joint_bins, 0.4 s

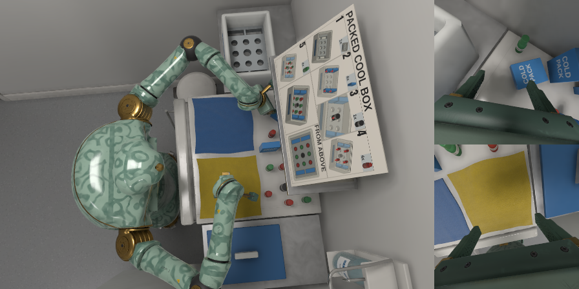R joints 141 28 -93 106 -97 116 -140, 458 -88 163, 0 0 -100, 0 -100 0, 110. L joints 124 47 -97 101 -145 101 46, 664 284 85, 53 22 -81, 38 -92 0, 86. Torso joints 153. Base. Camera 423 -138 1277, 1 21 -98, 100 -5 0

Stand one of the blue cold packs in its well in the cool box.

128 128 128 128 128 128 128 255 118 139 140 128 150 93 88 199 128 128 128 128
